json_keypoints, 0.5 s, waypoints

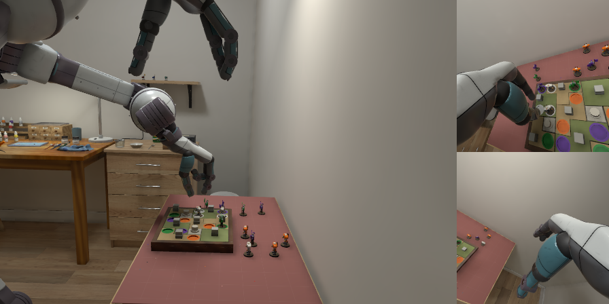R 653 -234 1214, 0 0 -100, 100 0 0, 119, tips 21 -14 152, 30 130 154, 6 130 155. L 650 158 882, 1 2 -100, -87 -50 -2, 10, tips 21 -37 153, 23 -79 154, 9 -55 93. Base. Camera 726 -764 1181, 1 98 -19, 100 -1 3
{"right": {"points": [653.3, -234.5, 1333.7, 583.7, -234.4, 1213.8, 722.7, -234.4, 1213.6], "thumb": [21.3, -13.6, 151.9], "index": [30.0, 129.6, 153.6], "middle": [5.7, 130.3, 154.5]}, "left": {"points": [648.1, 155.3, 1001.5, 636.7, 150.1, 881.2, 662.7, 164.9, 881.9], "thumb": [21.2, -36.6, 153.1], "index": [23.4, -79.3, 154.4], "middle": [8.9, -54.7, 92.7]}, "base": [0.0, 0.0, 0.000]}

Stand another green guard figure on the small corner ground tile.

{"right": {"points": [653.1, -233.6, 1334.2, 583.5, -233.6, 1214.3, 722.5, -233.7, 1214.2]}, "left": {"points": [668.3, 242.9, 1012.0, 653.0, 241.1, 891.9, 683.9, 246.6, 892.0], "thumb": [21.8, -35.5, 153.1], "index": [23.4, -80.6, 154.4], "middle": [8.9, -54.6, 92.4]}, "base": [-0.6, -0.7, 0.000]}
